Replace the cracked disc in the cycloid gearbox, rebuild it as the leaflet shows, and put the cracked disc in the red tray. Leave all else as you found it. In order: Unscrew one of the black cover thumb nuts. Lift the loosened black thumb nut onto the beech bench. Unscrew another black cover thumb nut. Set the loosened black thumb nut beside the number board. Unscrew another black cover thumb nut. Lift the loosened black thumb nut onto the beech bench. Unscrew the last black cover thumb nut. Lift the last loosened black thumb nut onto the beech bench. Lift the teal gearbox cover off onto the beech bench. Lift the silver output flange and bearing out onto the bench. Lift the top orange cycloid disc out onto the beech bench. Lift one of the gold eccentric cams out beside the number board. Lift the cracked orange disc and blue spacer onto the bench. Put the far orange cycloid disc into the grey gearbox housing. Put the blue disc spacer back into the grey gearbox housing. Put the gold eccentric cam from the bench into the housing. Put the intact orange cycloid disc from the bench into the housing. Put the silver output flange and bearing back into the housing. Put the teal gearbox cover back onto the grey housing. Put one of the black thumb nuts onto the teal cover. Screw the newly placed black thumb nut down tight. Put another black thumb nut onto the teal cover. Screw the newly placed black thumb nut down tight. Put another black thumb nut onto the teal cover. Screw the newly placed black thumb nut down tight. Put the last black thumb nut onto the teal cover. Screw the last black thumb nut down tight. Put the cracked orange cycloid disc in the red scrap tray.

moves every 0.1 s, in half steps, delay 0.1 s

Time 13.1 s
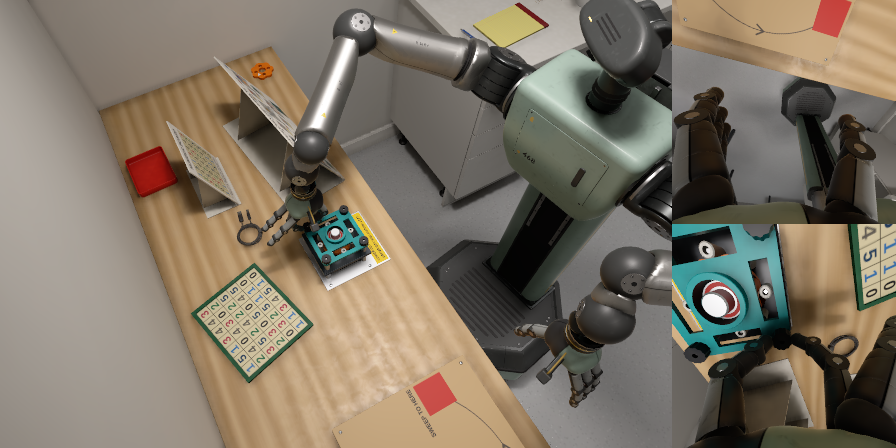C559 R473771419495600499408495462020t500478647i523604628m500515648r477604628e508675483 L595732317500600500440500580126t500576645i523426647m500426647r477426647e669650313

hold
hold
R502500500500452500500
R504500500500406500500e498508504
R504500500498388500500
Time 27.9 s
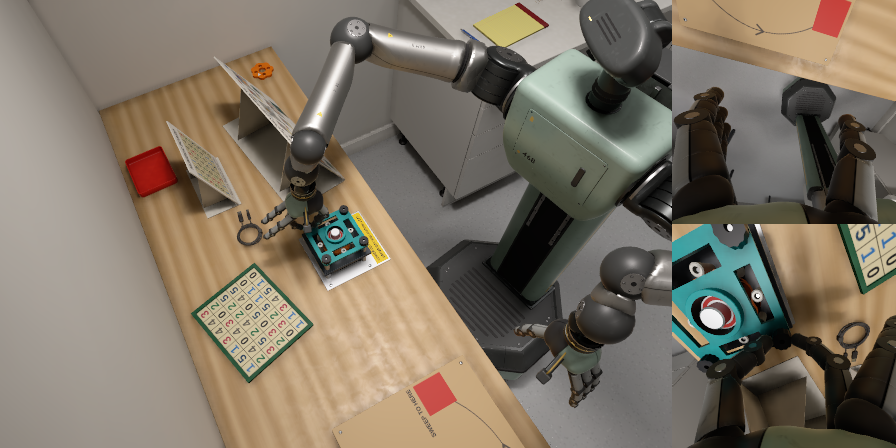C559 R473771419495600500402495481020t500478646i523604628m500515648r477604628e506680484 L595732317500600500440500580126t500576645i523426647m500426647r477426647e669649313

Rt500508497m500482492
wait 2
R502500500500452502500
R502500500498402502500e504488502
R502498500498384500500t500501499m500498499
R504498500500382500500t500503499m500497499
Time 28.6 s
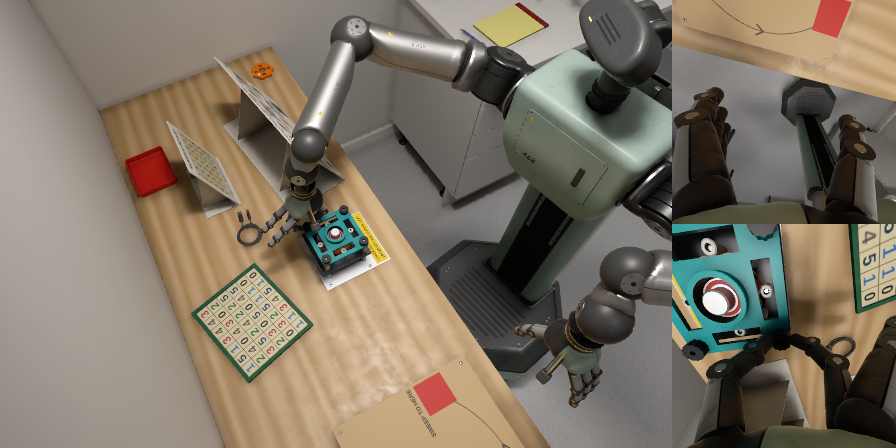C559 R473771419495600498414495449019t500478645i523604628m500514647r477604628e507679485 L595732317500600500440500580126t500576645i523426647m500426647r477426647e669649313

R504500500500384502500t500504498m500496498
R504498500500384500500t500506498m500493497e505480488
R502498502500384500500t500507498m500491496
R502498500500382500500t500507499m500488496
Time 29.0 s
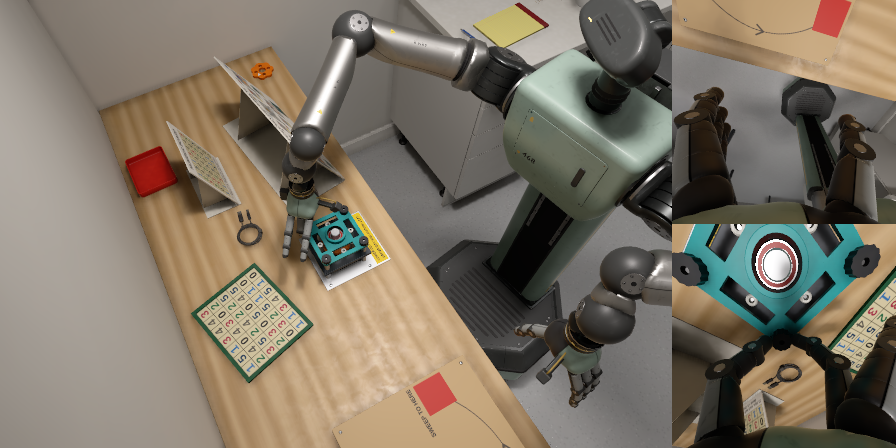C559 R474771419499600495484495401020t500478645i523604628m500516647r477604628e508676485 L595732317500600500440500580126t500576645i523426647m500426647r477426647e669650313

R504498500498386500500
R504498502498386502500
R504498502500388502500t500501500m500497500e498502482
R504498502500386500500t500502499m500495499
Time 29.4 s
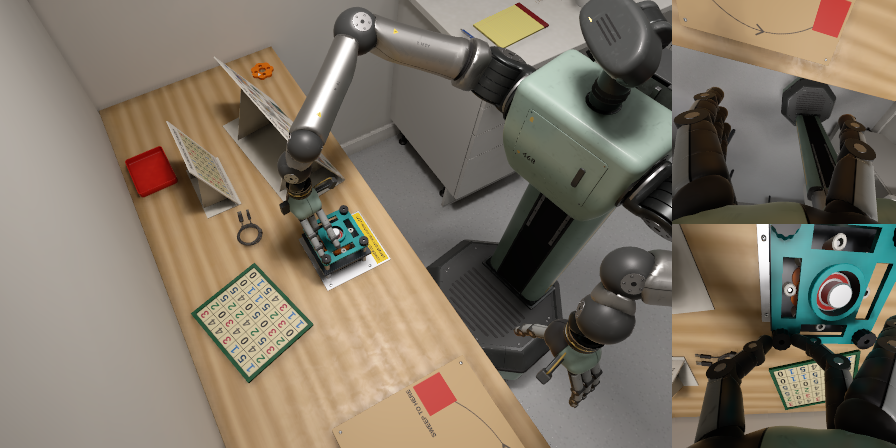C559 R474771419503600496565495424020t500478645i523604628m500515647r477604628e509673482 L595732317500600500440500580126t500576645i523426647m500426647r477426647e669650313

R502500502500384500500t500503498m500493498e498502478
R502500502500382502500t500505498m500491497
R502500502500382500500t500506498m500489496e500502480
R502498502500384500500t500507498m500487495
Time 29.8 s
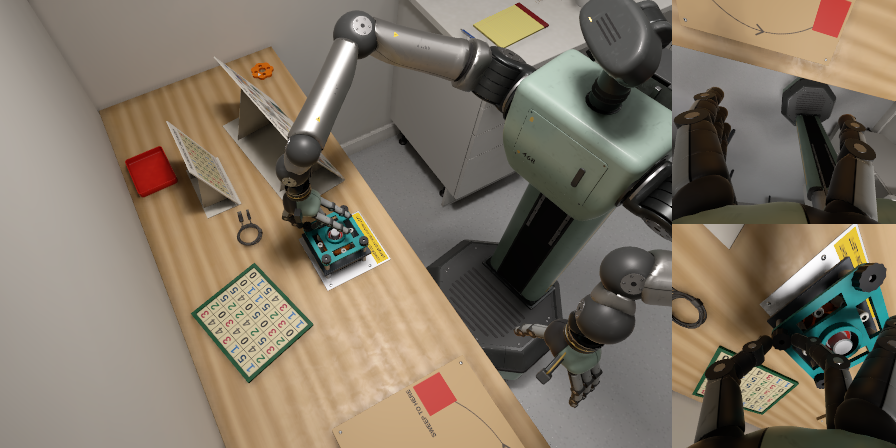C559 R474771419505600500600495500020t500477645i523604628m500515647r477604628e509672478 L595732317500600500440500580126t500576645i523426647m500426647r477426647e669650313

R502500502500382500500e500500484
R502498502500386500500
R500498502498382500500e501498492
R500498502498384502500e500500496
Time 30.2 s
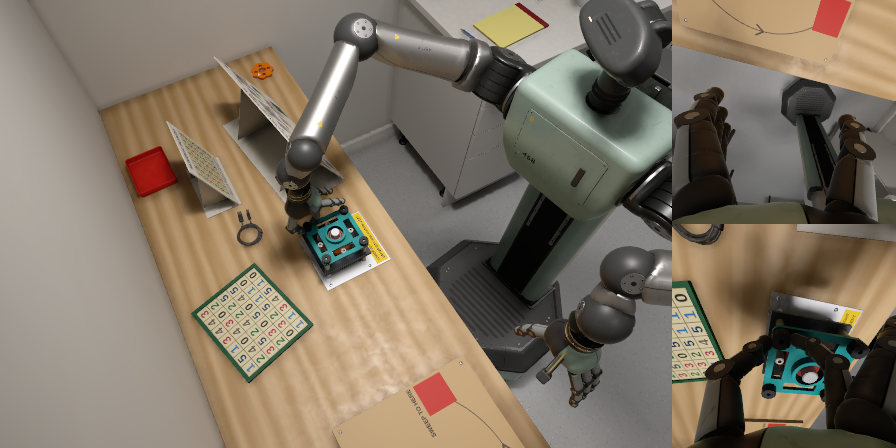C559 R474771420504600505565494576019t500477645i523604628m500514647r477604628e509672476 L595732317500600500440500580126t500576645i523426647m500426647r477426647e669649313

R500498502500384502500e498506500
R500498500500384500500t500502500m500497499
R500500500500382500500t500504500m500496498e500502504
R502498500498384502500t500505500m500494498
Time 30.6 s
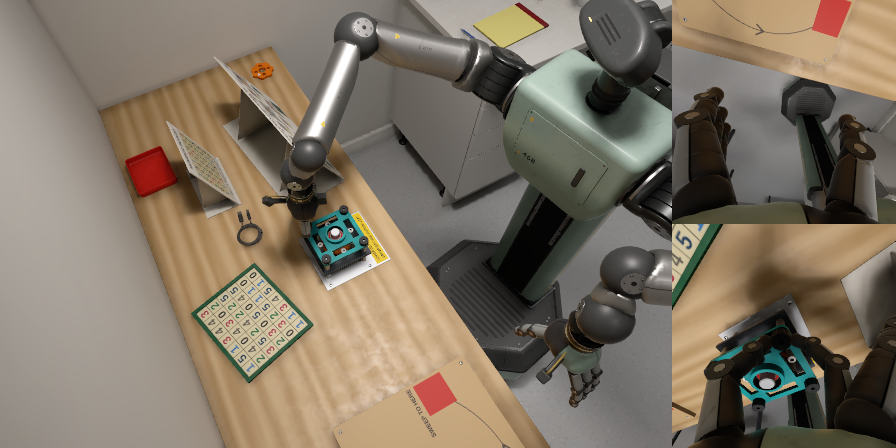C559 R473771420499600506483494598020t500477645i523604628m500515647r477604628e509671476 L595732317500600500440500580126t500576645i523426647m500426647r477426647e669650313

R502498500500384500500t500506500m500491497e501498508
R500498500500390500500t500507499m500489496e499504508
R500500500500426500500m500486495
R502500502500472500500
